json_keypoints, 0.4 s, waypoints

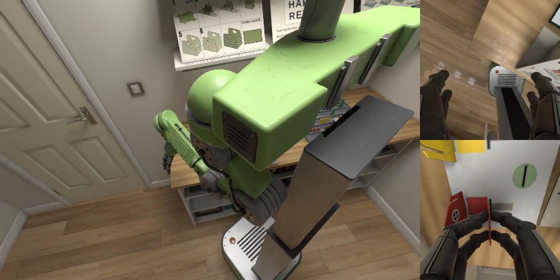R 623 -68 69, 13 9 -99, -91 40 -8, 0, tips 18 -7 146, 18 6 146, -18 6 146, -18 -6 146. L 404 218 219, 0 0 -100, 0 -100 0, 126, tips 18 74 147, 18 -74 147, -18 -74 147, -18 74 147. Base. Camera -160 379 932, 59 -36 -73, -60 -79 -10
{"right": {"points": [607.6, -78.9, 187.5, 632.2, -71.8, 69.9, 614.0, -63.8, 68.2], "thumb": [18.5, -6.9, 146.1], "index": [18.4, 6.1, 146.0], "middle": [-18.4, 6.4, 146.4], "ring": [-18.4, -6.4, 146.2]}, "left": {"points": [403.8, 218.4, 339.3, 403.8, 145.4, 219.3, 403.9, 291.5, 219.4], "thumb": [18.4, 74.0, 146.6], "index": [18.4, -74.1, 146.5], "middle": [-18.4, -74.1, 146.5], "ring": [-18.4, 74.1, 146.5]}, "base": [0.0, 0.0, 0.000]}

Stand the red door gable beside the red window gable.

{"right": {"points": [603.7, -85.2, 183.0, 628.6, -78.2, 65.4, 610.4, -70.1, 63.7], "thumb": [18.5, 4.4, 140.8], "index": [18.4, -11.5, 136.5], "middle": [-18.4, -12.3, 136.8], "ring": [-18.4, 12.2, 136.2]}, "left": {"points": [404.1, 218.6, 339.1, 403.9, 145.6, 219.1, 404.0, 291.7, 219.2]}, "base": [0.0, -0.1, 0.000]}
